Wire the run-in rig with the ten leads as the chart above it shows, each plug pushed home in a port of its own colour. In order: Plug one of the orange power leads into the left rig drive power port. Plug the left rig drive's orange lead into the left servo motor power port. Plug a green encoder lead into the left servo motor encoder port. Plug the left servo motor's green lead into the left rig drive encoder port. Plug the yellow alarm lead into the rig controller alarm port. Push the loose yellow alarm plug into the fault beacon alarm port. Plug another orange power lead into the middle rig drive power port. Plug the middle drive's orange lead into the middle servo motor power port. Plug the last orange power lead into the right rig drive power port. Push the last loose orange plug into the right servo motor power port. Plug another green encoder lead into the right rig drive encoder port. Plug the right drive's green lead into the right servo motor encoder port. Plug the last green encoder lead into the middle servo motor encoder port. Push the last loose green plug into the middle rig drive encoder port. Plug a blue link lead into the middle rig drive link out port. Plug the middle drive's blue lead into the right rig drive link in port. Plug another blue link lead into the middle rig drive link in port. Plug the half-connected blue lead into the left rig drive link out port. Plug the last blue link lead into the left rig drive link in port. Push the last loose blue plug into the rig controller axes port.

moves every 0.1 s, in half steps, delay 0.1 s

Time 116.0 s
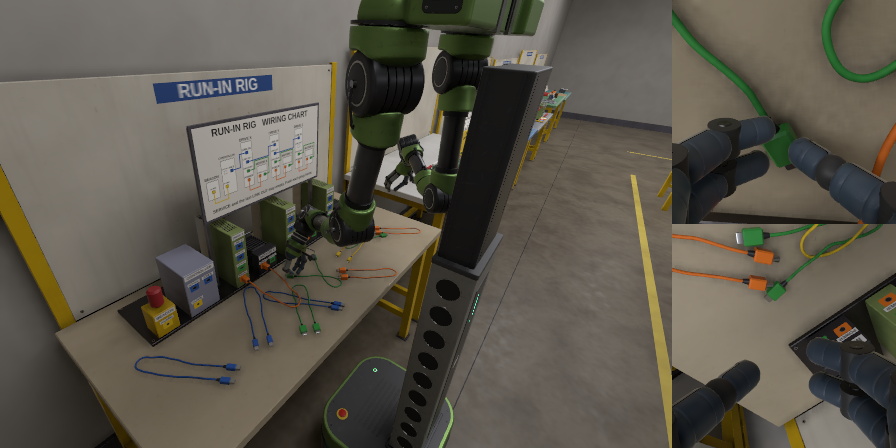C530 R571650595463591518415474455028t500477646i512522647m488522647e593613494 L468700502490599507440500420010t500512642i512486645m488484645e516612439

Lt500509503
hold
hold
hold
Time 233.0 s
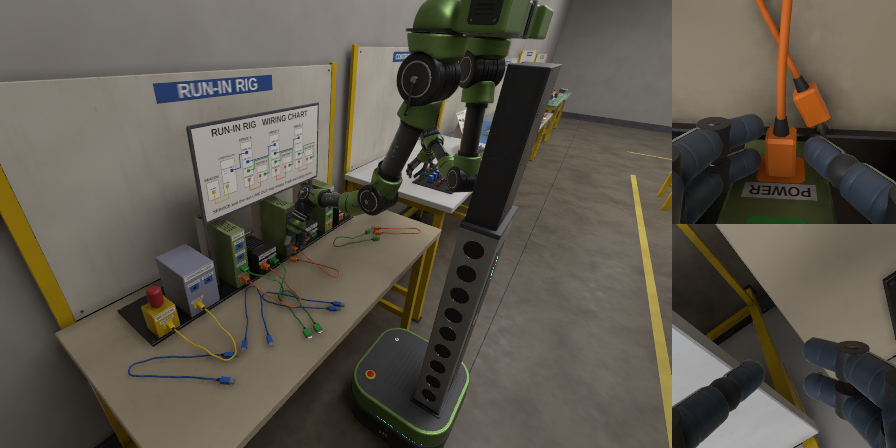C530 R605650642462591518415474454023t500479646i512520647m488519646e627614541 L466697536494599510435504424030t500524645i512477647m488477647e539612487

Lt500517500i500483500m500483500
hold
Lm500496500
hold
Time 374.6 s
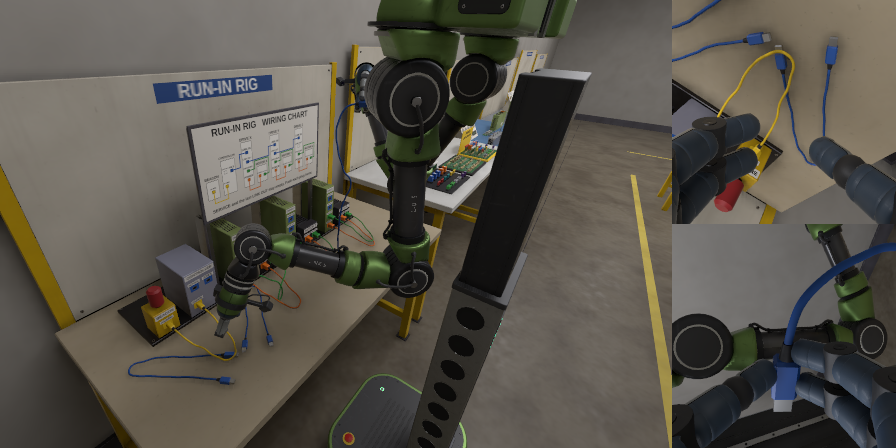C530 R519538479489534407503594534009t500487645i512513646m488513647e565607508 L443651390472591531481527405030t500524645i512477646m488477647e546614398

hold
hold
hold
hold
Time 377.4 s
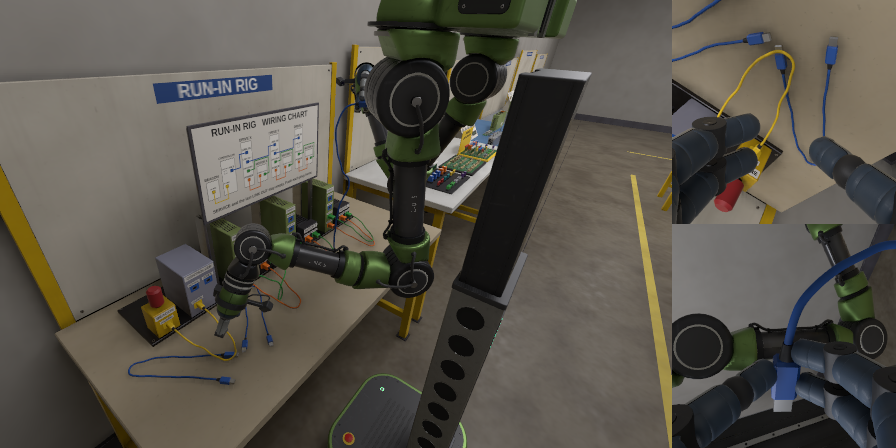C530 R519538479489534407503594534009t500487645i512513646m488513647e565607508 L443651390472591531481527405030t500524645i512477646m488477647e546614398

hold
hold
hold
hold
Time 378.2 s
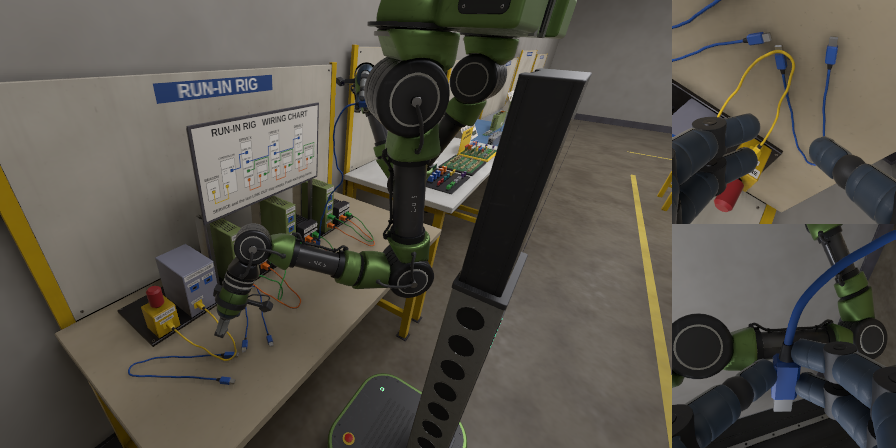C530 R519538479489534407503594534009t500487645i512513646m488513647e565607508 L443651390472591531481527405030t500524645i512477646m488477647e546614398

hold
hold
hold
hold
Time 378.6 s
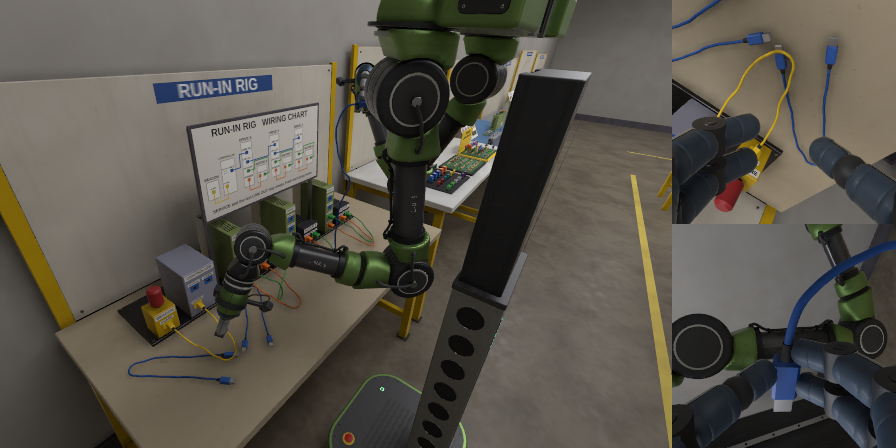C530 R519538479489534407503594534009t500487645i512513646m488513647e565607508 L443651390472591531481527405030t500524645i512477646m488477647e546614398

hold
hold
hold
hold
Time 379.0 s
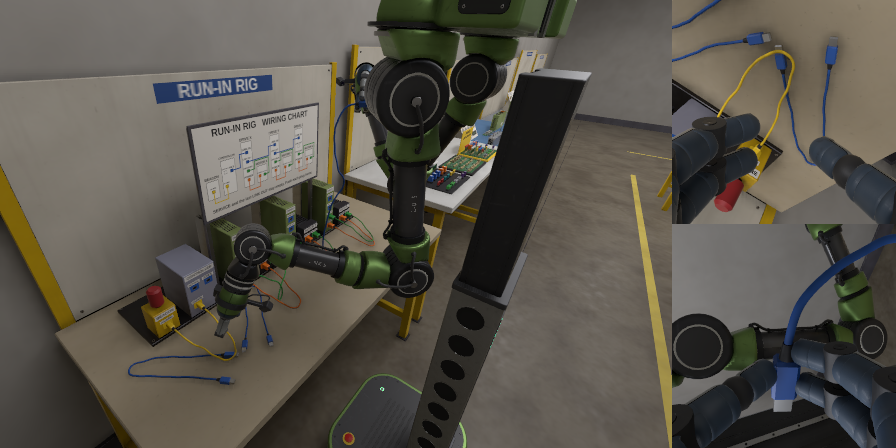C530 R519538479489534407503594534009t500487645i512513646m488513647e565607508 L443651390472591531481527405030t500524645i512477646m488477647e546614398

hold
hold
hold
hold
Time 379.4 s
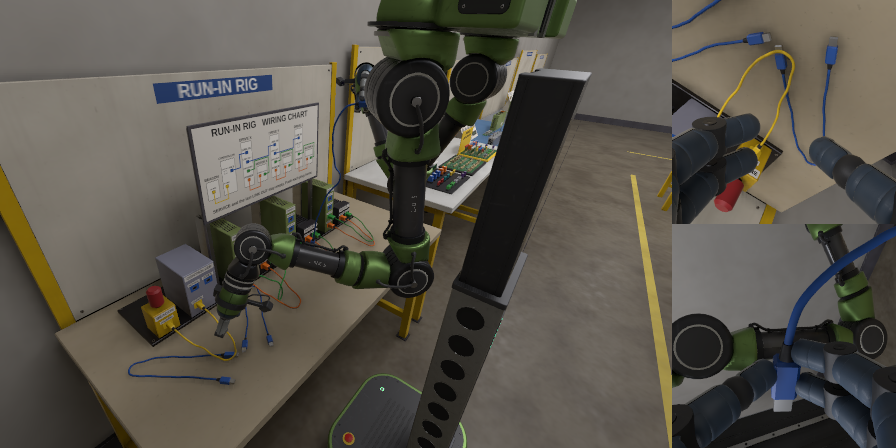C530 R519538479489534407503594534009t500487645i512513646m488513647e565607508 L443651390472591531481527405030t500524645i512477646m488477647e546614398

hold
hold
hold
hold
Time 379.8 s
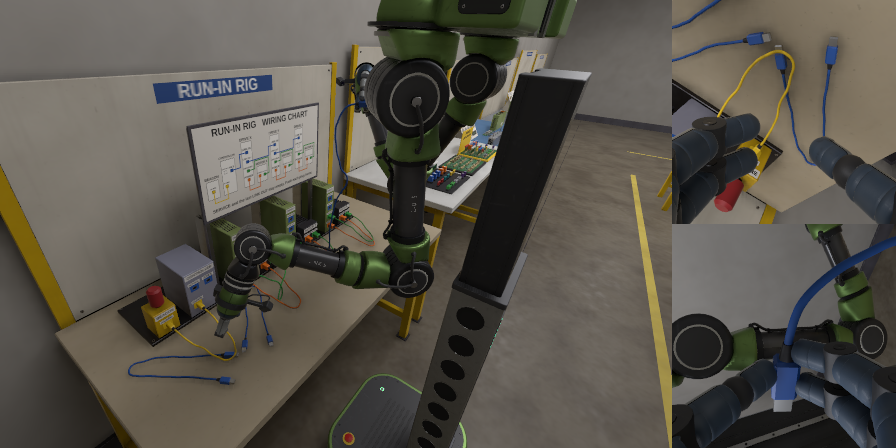C530 R519538479489534407503594534009t500487645i512513646m488513647e565607508 L443651390472591531481527405030t500524645i512477646m488477647e546614398

hold
hold
hold
hold
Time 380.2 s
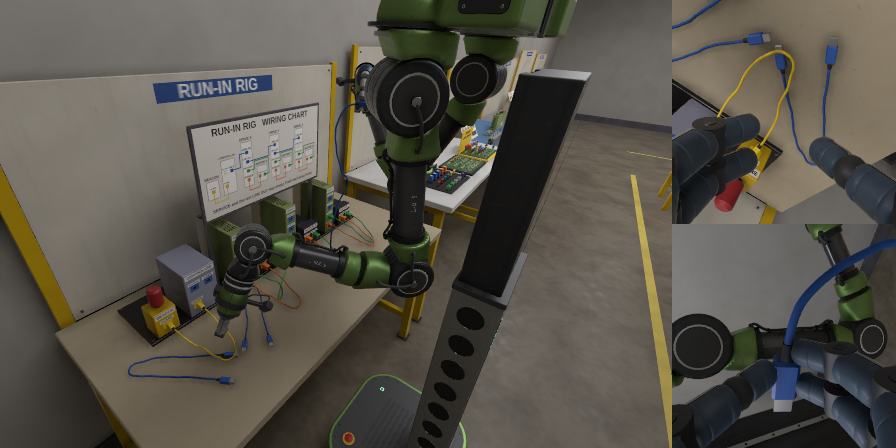C530 R519538479489534407503594534009t500487645i512513646m488513647e565607508 L443651390472591531481527405030t500524645i512477646m488477647e546614398

hold
hold
hold
hold
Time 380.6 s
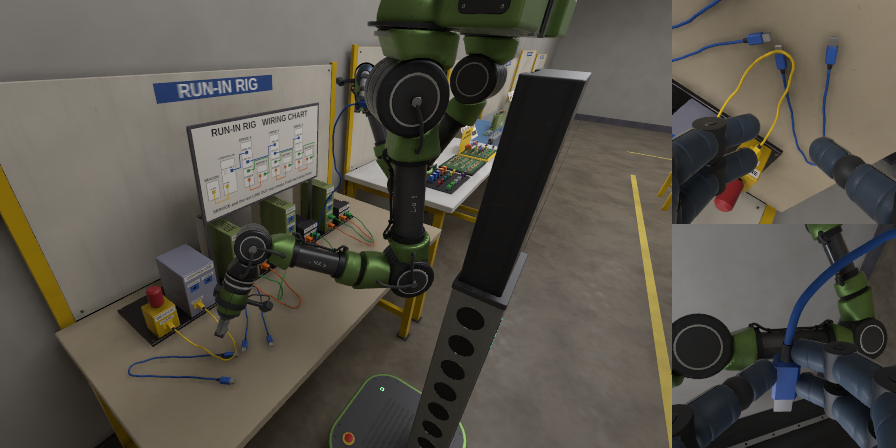C530 R519538479489534407503594534009t500487645i512513646m488513647e565607508 L443651390472591531481527405030t500524645i512477646m488477647e546614398

hold
hold
hold
hold
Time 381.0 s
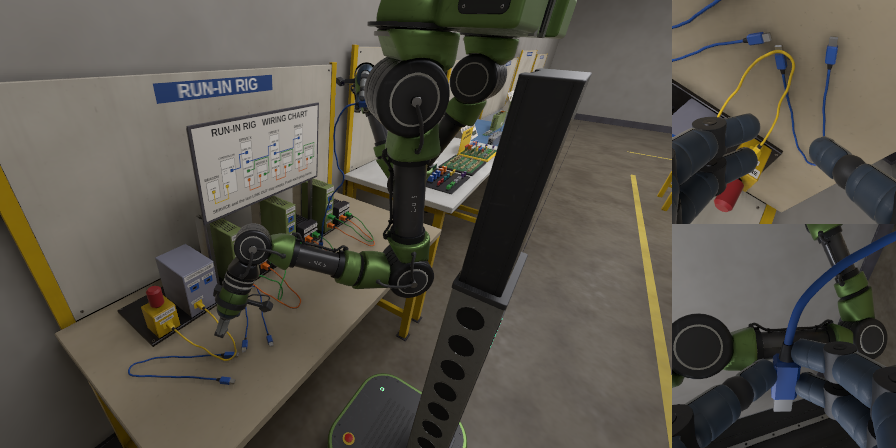C530 R519538479489534407503594534009t500487645i512513646m488513647e565607508 L443651390472591531481527405030t500524645i512477646m488477647e546614398

hold
hold
hold
hold
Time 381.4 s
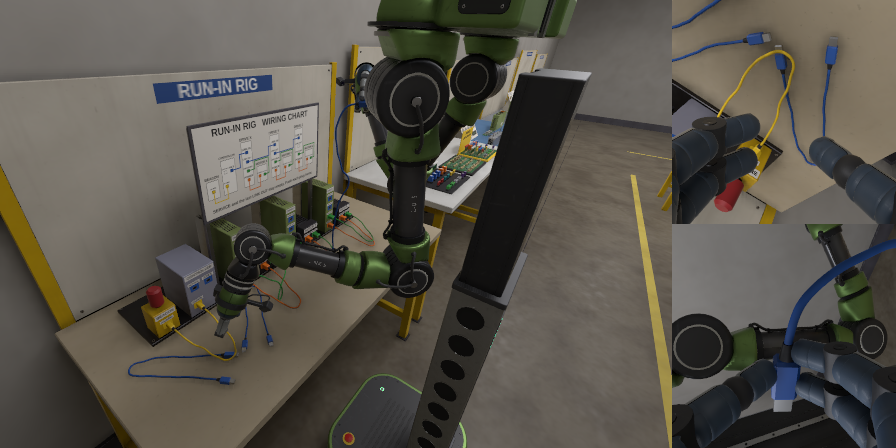C530 R519538479489534407503594534009t500487645i512513646m488513647e565607508 L443651390472591531481527405030t500524645i512477646m488477647e546614398

hold
hold
hold
hold
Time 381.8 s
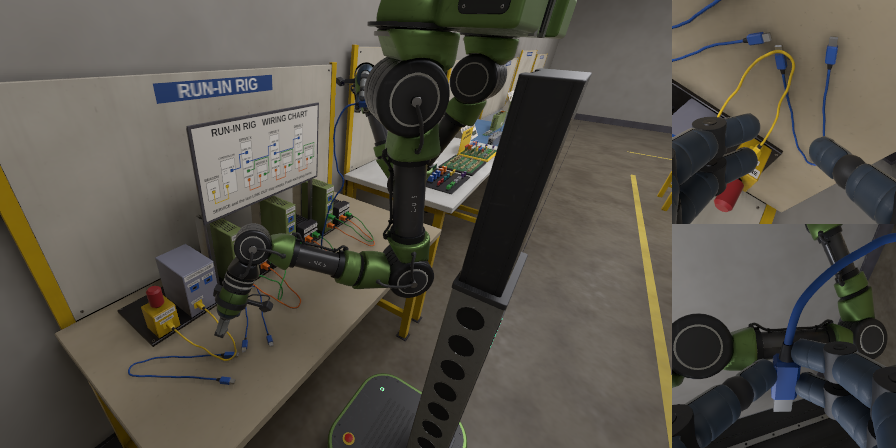C530 R519538479489534407503594534009t500487645i512513646m488513647e565607508 L443651390472591531481527405030t500524645i512477646m488477647e546614398

hold
hold
hold
hold
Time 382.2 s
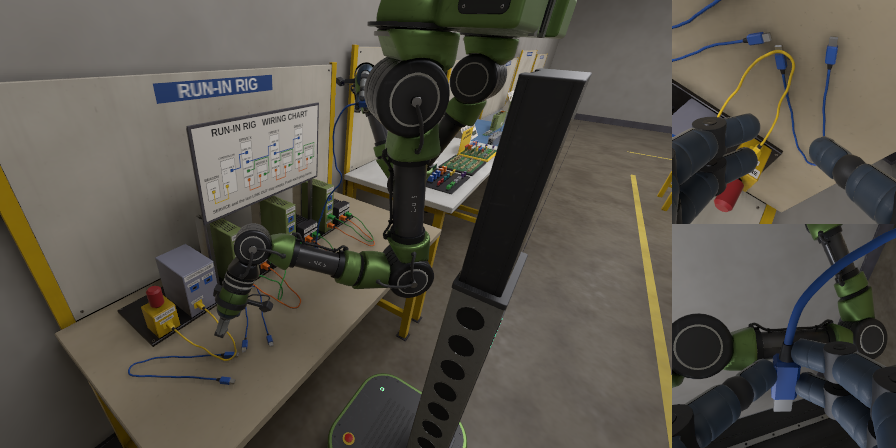C530 R519538479489534407503594534009t500487645i512513646m488513647e565607508 L443651390472591531481527405030t500524645i512477646m488477647e546614398

hold
hold
hold
R496504518507500500500
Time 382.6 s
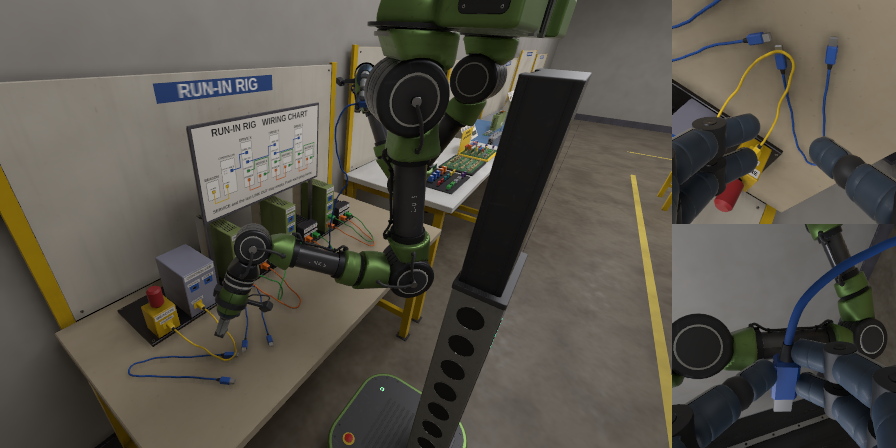C530 R519538479489534407503594534009t500487645i512513646m488513647e565607508 L443651390472591531481527405030t500524645i512477646m488477647e546614398

R488510541516502498500
R477516577528504497500
R471520606535512494500
R470522634534532492500
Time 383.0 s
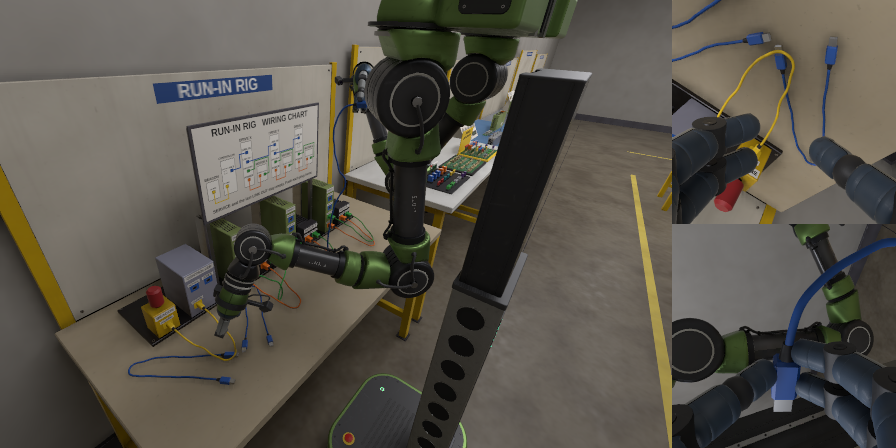C530 R517540486488542410505591542009t500487645i512513646m488513647e561603515 L443651389472591531481527405030t500524645i512477646m488477647e546614398

R470524651530556490500
R475526655518580491500
R479528650511596494500
R482532645508606497500
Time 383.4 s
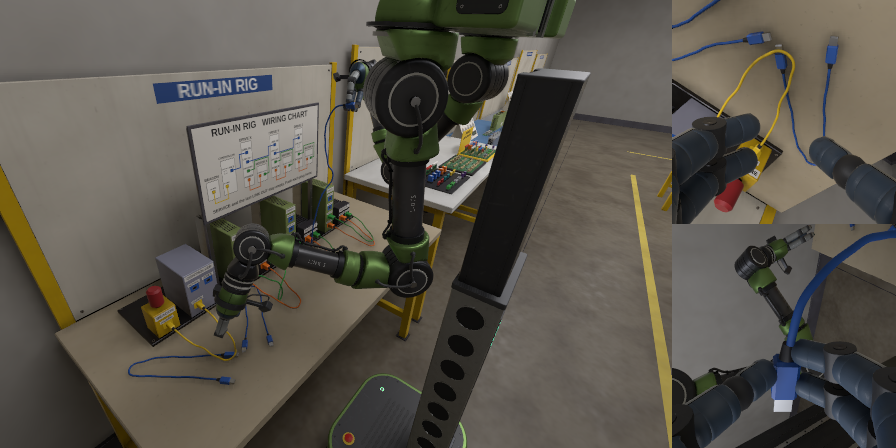C530 R511545509467555424523583550009t500487645i512513646m488513647e565601525 L443651390472591531481527405030t500524645i512477646m488477647e546614398

R483540639506608495500
R486566627513598488500
R488596608520584480500
R490630574530560466500
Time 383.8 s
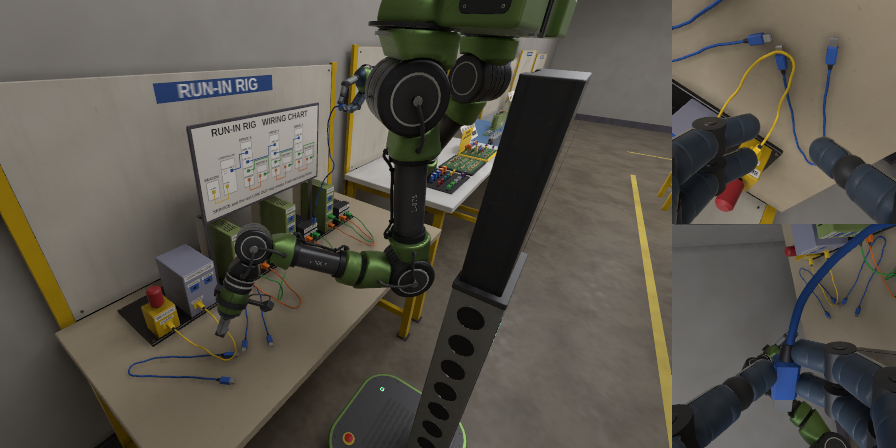C530 R507552531435560454550580533009t500487645i512513646m488513647e576606521 L443650390472591531481527405030t500524645i512477646m488477647e546614398

R492652543538538454500
R491666519552522446500
R493668508566512441500
R496660508580504444500
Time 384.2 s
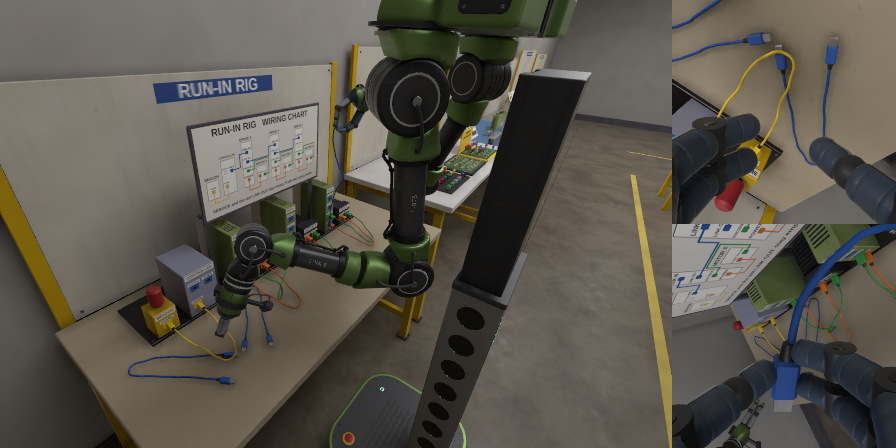C530 R505576540444581483574558535009t500487645i512513646m488513647e578610510 L443650390472591531481527405030t500524645i512477646m488477647e546614398

R502644509588494448500
R507624512593484451500
R513606515596474454500
R519586516594464456500
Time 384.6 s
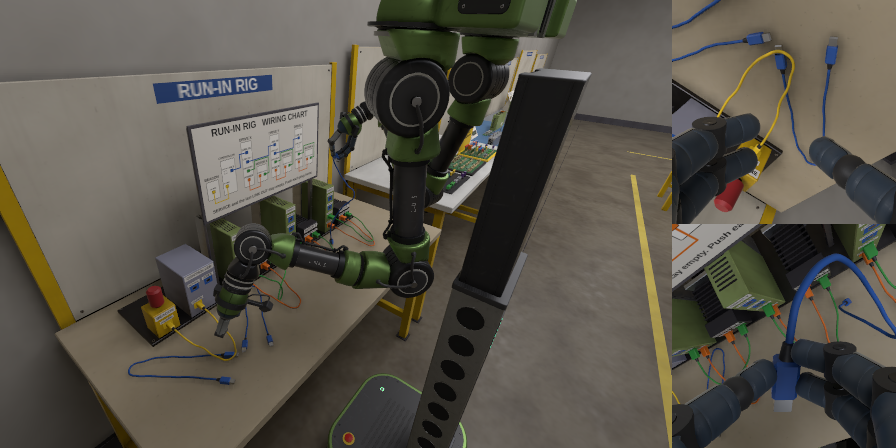C530 R505599543469592523583515554009t500487645i512513646m488513647e582614498 L443651389472591531481527405030t500524645i512477646m488477647e546614398

R522570516591458455500
R522554513587454453500
R522542513586452452500
R521530512582448450500
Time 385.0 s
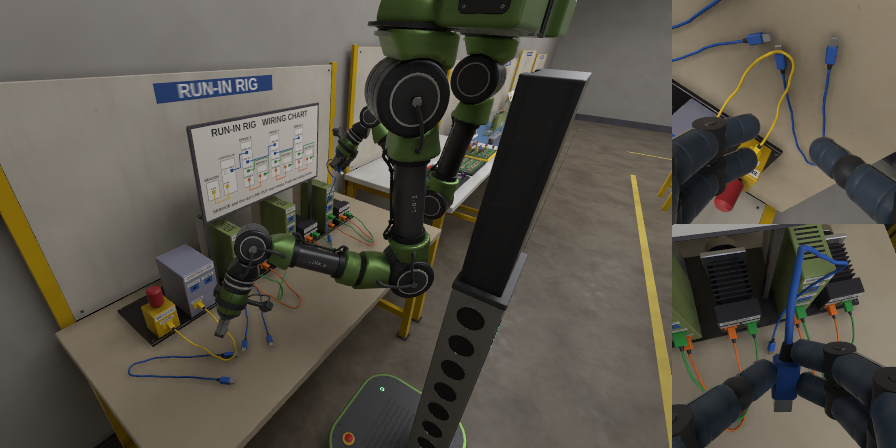C530 R508611546481578560567466566009t500487645i512513646m488513647e590615489 L443651390472591531481527405030t500524645i512477646m488477647e546614398

R521520512581446448500
R520512510579446445500
R520506510577446443500t500511495i500492496m500488495
R517502510576446441500
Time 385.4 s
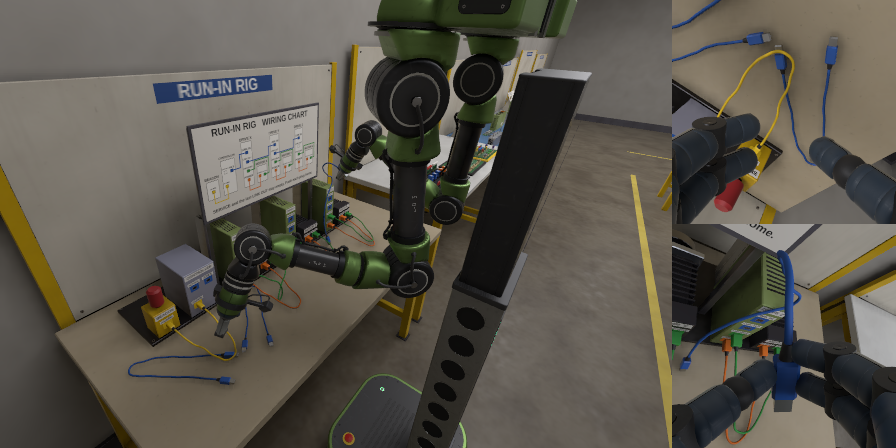C530 R511614549478552583533424556009t500487645i512513646m488513647e599615484 L443651389472591531481527405030t500524645i512477646m488477647e546614398

R514500509575448440500
R510498507574448438500i500492497
R509496506571450435500
R507498502570450433500
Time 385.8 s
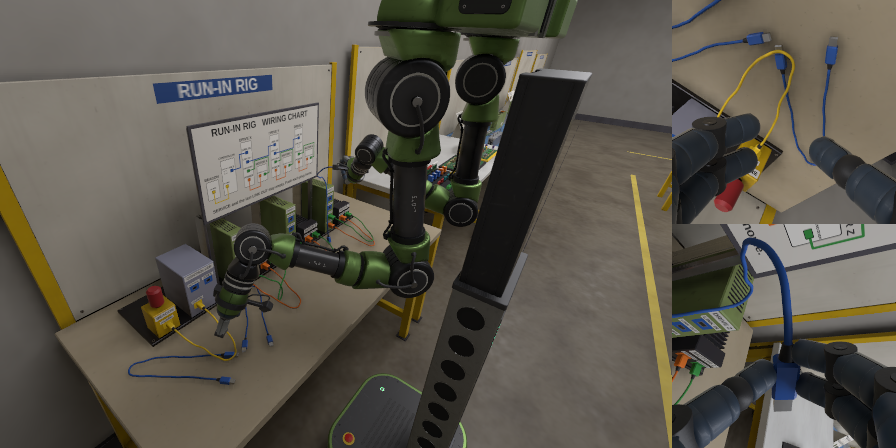C530 R513613551466525590492403524009t500487645i512513646m488513647e608615482 L443651390472591531481527405030t500524645i512477646m488477647e546614398

R506500501569452432500
R503506498567452429500
R501510494565454427500
R500518490564456425500
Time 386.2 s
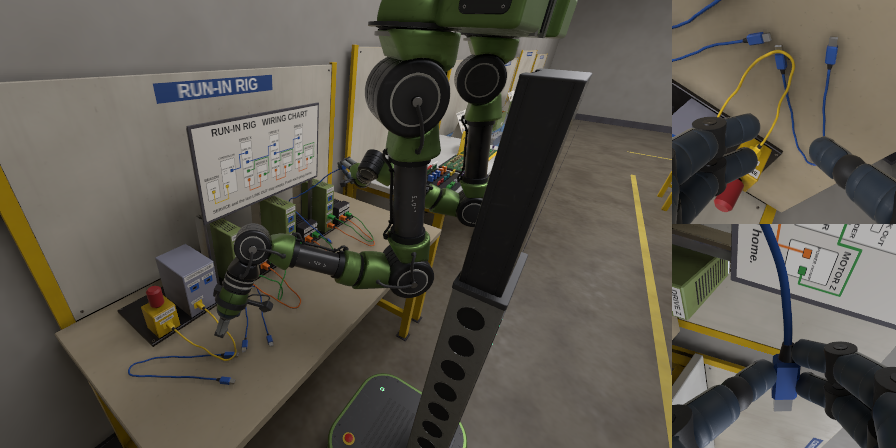C530 R513613551448509585456412482009t500487645i512513646m488513647e616613480 L443651390472591531481527405030t500524645i512477646m488477647e546614398

R501524487563456424500
R503534483561456421500
R504540482557458419500
R507552480554460415500
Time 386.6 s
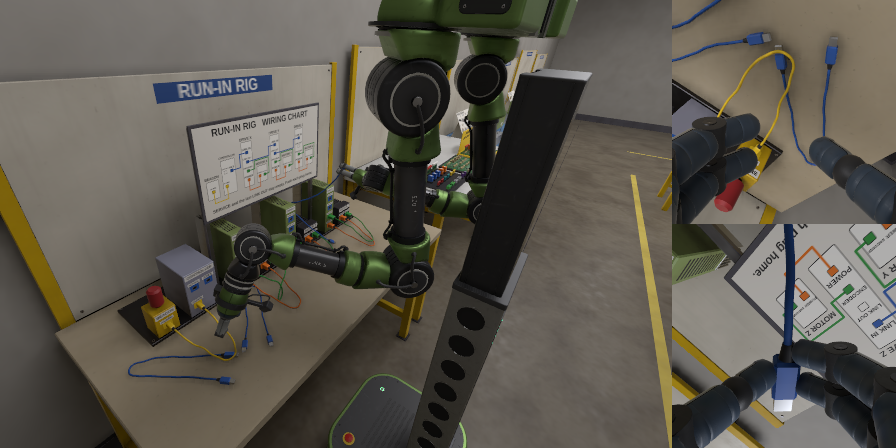C530 R512617549432507573435449444009t500487645i512513646m488513647e623611479 L443651390472591531481527405030t500524645i512477646m488477647e546614398

R509560478550462413500t500513495i500491497
R515570479548462410500t500512495
R520580483541462408500
R525592487534464405500
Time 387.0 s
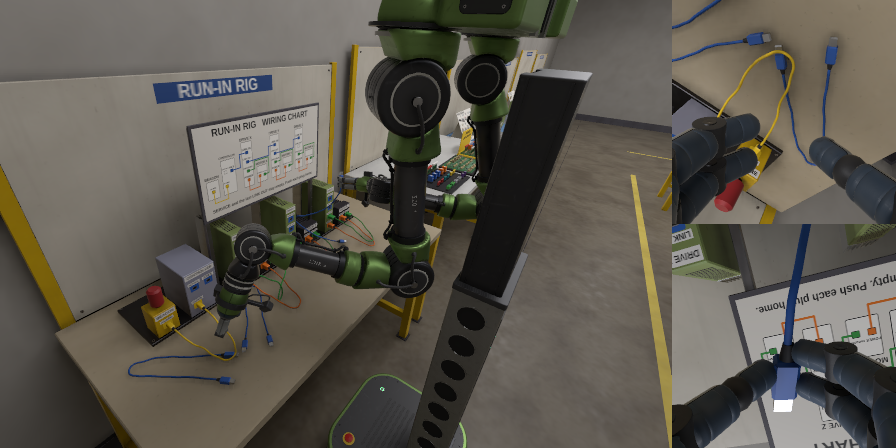C530 R513627545425524561437499423009t500487645i512513646m488513647e628609477 L443651389472591531481527405030t500524645i512477646m488477647e546614398

R530606490522466402500
R532620493502470402500
R532624496484474407500
R523594498480484433500
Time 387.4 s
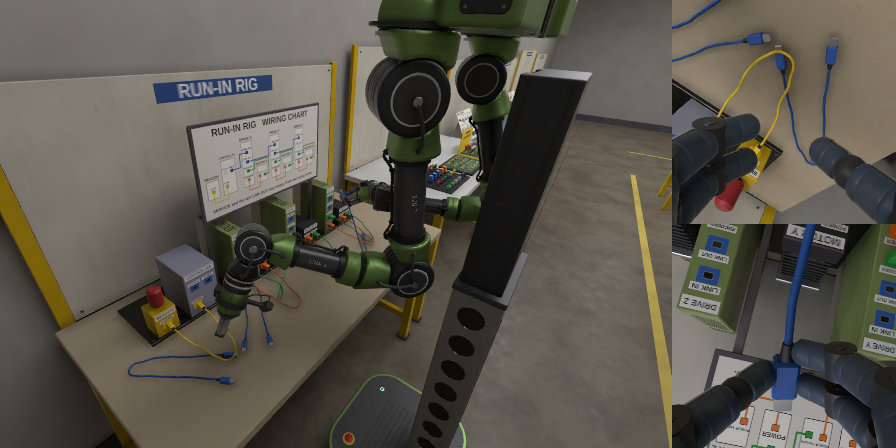C530 R518644544435556552461534414009t500487645i512513646m488513647e628609475 L443650389472591531481527405030t500524645i512477646m488477647e546614398

R513556498486490461500t500514494i500489496m500486494
Rt500516493i500488495m500485494
R503506498t500514494i500490496m500486494
R503500498499500498500t500512496i500492497m500488496
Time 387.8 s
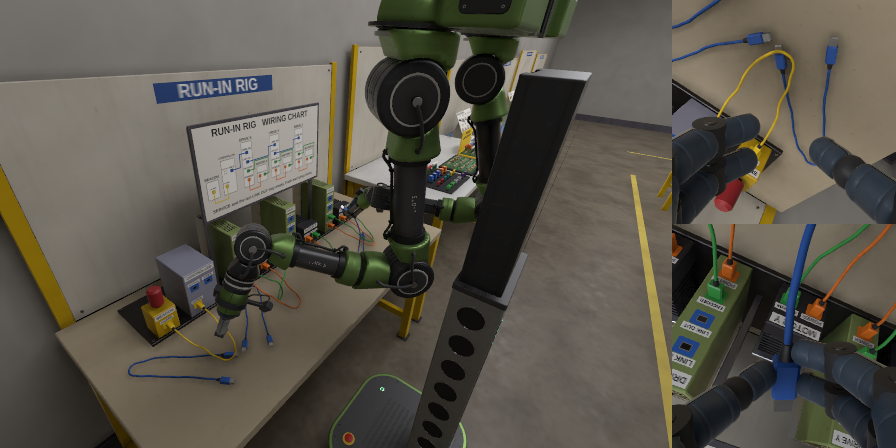C530 R520654543447573544475535410009t500487645i512513646m488513647e626610474 L443651390472591531481527405030t500524645i512477646m488477647e546614398

hold
hold
Rt500512495m500488495
hold
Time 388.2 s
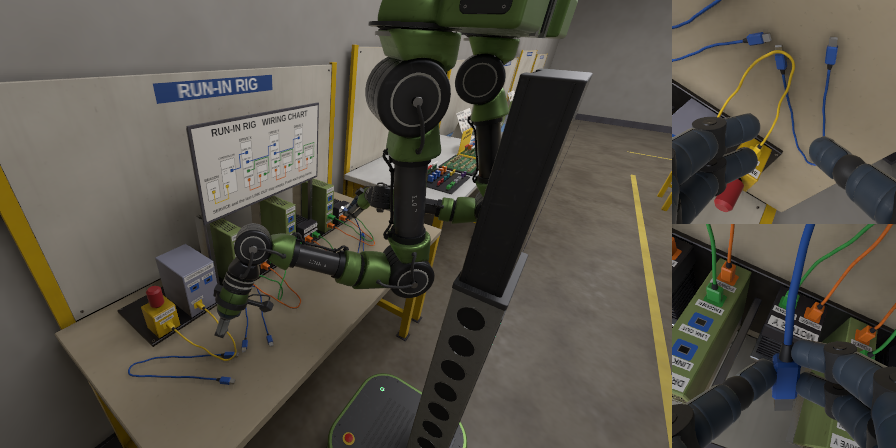C530 R520654543448573543475535410009t500487645i512513646m488513648e626610475 L443651390472591531481527405030t500524645i512477646m488477647e546614398

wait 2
R503506500496498495500
R506542498479492475500
R508582497460484452500
R508602494449476441500
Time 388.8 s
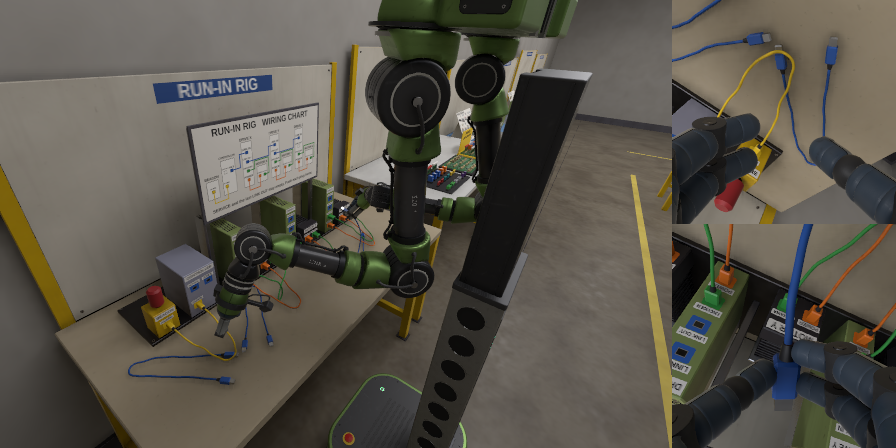C530 R521657543452578539478532408009t500487645i512513646m488514648e623611474 L443650389472591531481527405030t500524645i512477646m488477647e546614398

R505598496445468441500t500513494i500490496m500486494
R502574496452468456500t500515493i500489496m500485494
R498550497462472468500t500517492i500487495m500484493
R481524491476490481500
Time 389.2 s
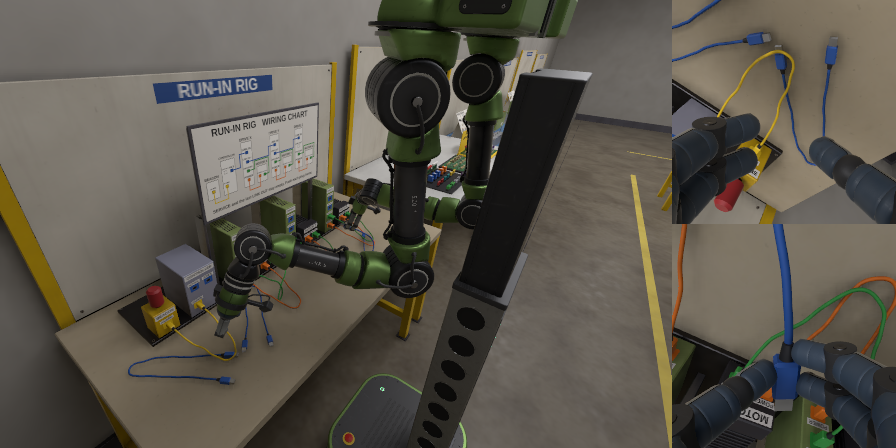C530 R522673542474596509499509400009t500488645i512513646m488514648e610614477 L443651390472591531481527405030t500524645i512477646m488477647e546614398

R460508482486510488500
R426496470490530490500
R400492459493546490500
R380488454493556490500
